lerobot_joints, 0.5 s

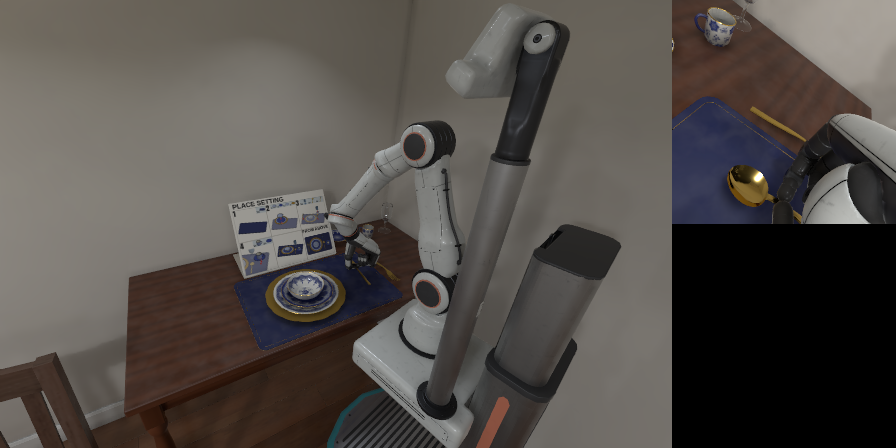R joints 3 13 129 -56 59 114, 465 -124 47, 4 11 -99, -20 -97 -12, 0, tips 25 54 154, 27 75 157, 9 62 98, -14 58 87, -31 57 79. Torso joints 453. Base. Camera -213 643 770, 65 -61 -46, -67 -74 4
{"j1.pos": 2.6, "j2.pos": 12.6, "j3.pos": 129.4, "j4.pos": -56.5, "j5.pos": 58.5, "j6.pos": 113.8, "grip.pos": 0, "thumb_x.pos": 24.6, "thumb_y.pos": 54.0, "thumb_z.pos": 154.4, "index_x.pos": 27.0, "index_y.pos": 75.1, "index_z.pos": 156.6, "middle_x.pos": 9.2, "middle_y.pos": 62.5, "middle_z.pos": 98.1, "ring_x.pos": -14.0, "ring_y.pos": 57.7, "ring_z.pos": 87.0, "little_x.pos": -30.5, "little_y.pos": 56.5, "little_z.pos": 78.8, "t1.pos": 453.3, "forward.pos": 0.0, "left.pos": 0.0, "turn_left.pos": 0.0}

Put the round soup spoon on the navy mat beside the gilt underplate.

{"j1.pos": -3.5, "j2.pos": 12.6, "j3.pos": 135.2, "j4.pos": -52.7, "j5.pos": 54.9, "j6.pos": 121.8, "grip.pos": 0, "thumb_x.pos": 24.5, "thumb_y.pos": 56.9, "thumb_z.pos": 152.7, "index_x.pos": 27.4, "index_y.pos": 72.4, "index_z.pos": 155.3, "middle_x.pos": 9.1, "middle_y.pos": 62.5, "middle_z.pos": 98.0, "ring_x.pos": -14.1, "ring_y.pos": 58.0, "ring_z.pos": 86.8, "little_x.pos": -30.1, "little_y.pos": 56.5, "little_z.pos": 78.7, "t1.pos": 453.4, "forward.pos": 0.0, "left.pos": 0.0, "turn_left.pos": 0.0}
